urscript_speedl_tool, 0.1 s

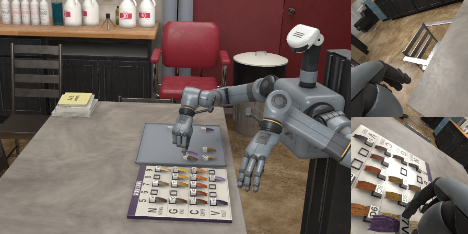R 52 782 1765, 0 100 -3, -39 -3 -92, 10, tips 16 28 123, 25 64 125, 6 45 63, -13 42 57. L 237 630 1242, 0 100 0, 54 0 84, 96, tips 17 13 122, 29 -106 123, 6 -107 125, -18 -107 121. Base. Camera 1633, 1 34 94, 100 -2 0

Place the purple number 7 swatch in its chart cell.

speedl(in_tool([0.184, 0.141, 0.022, 0.02, 0.00, -0.07]), a=5) # right
rq_move(255) # right
set_thumb([0.000, 0.000, 0.000]) # right
set_index([0.000, 0.000, 0.000]) # right
set_middle([0.000, 0.000, 0.000]) # right
set_ring([0.000, 0.000, 0.000]) # right
speedl(in_tool([0.000, 0.000, 0.000, 0.00, 0.00, 0.00]), a=5) # left
rq_move(0) # left
set_thumb([0.000, 0.000, 0.000]) # left
set_index([0.000, 0.000, 0.000]) # left
set_middle([0.000, 0.000, 0.000]) # left
set_ring([0.000, 0.000, 0.000]) # left
set_base([0.000, 0.000, 0.00])
